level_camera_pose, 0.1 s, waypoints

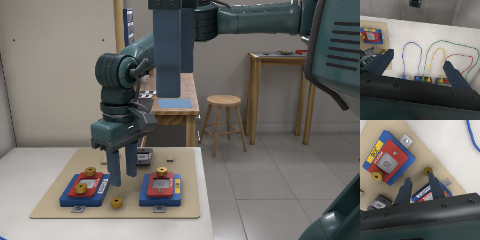R -113 314 581, 0 100 0, -54 0 -84, 36. L -2 62 340, 0 100 0, -13 0 -99, 110. Base. Camera 376, 0 32 95, 100 0 0
R472579395500600500446500416036 L499516335500600500487500401110 B500500500

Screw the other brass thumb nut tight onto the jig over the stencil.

R469579393499600500500500400036
